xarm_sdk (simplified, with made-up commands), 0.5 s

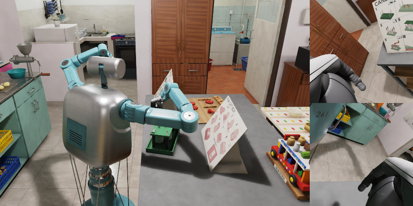R 345 -196 144, 0 0 -100, 9 100 0, 27, tips 15 17 125, 15 74 126, 6 43 74. L 498 327 283, 0 0 -100, -100 1 0, 15, tips 15 -25 124, 15 -68 125, 6 -44 74. Base. Camera -773 -1082 854, 71 57 -41, 63 -78 -1
right.set_servo_cartesian([344.9, -196.1, 143.7, -179.9, -0.3, 175.0])
right.set_gripper_position(240)
right.move_thumb(14.7, 16.7, 124.6)
right.move_index(15.1, 74.5, 125.7)
right.move_middle(6.2, 43.2, 74.0)
left.set_servo_cartesian([498.5, 327.1, 283.2, -179.8, 0.3, -90.7])
left.set_gripper_position(137)
left.move_thumb(14.8, -25.5, 124.0)
left.move_index(15.3, -68.4, 125.3)
left.move_middle(6.3, -43.6, 74.1)
base.move(0.0, 0.0, 0.0)

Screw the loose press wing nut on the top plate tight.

right.set_servo_cartesian([377.8, -179.7, 142.5, -180.1, -0.4, 175.1])
right.set_gripper_position(197)
right.move_thumb(14.9, 21.8, 124.3)
right.move_index(15.0, 74.2, 125.7)
right.move_middle(6.2, 43.2, 73.7)
left.set_servo_cartesian([498.5, 327.2, 283.1, -179.8, 0.2, -90.7])
left.move_thumb(14.4, -25.3, 124.0)
left.move_index(15.4, -67.8, 125.0)
left.move_middle(6.0, -43.6, 74.6)
base.move(-0.1, -0.1, 0.0)
